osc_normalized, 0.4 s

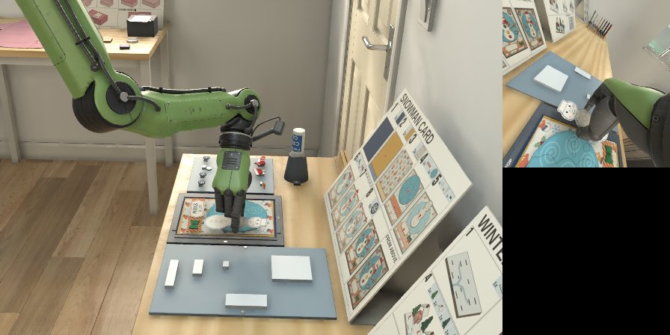R 321 -431 46, -1 -3 -100, -85 -53 2, 24, tips 14 19 124, 15 71 125, 6 44 64, -10 43 57. Base. Camera -394 -1080 645, 68 58 -45, 66 -75 2

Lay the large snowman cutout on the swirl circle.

[-0.005, 0.000, 0.001, 0.006, -0.003, 0.005, 0.81, 0.001, 0.014, -0.006, 0.004, -0.010, -0.005, 0.000, 0.000, 0.000, 0.000, 0.000, 0.000, 0.002, 0.000, 0.241]
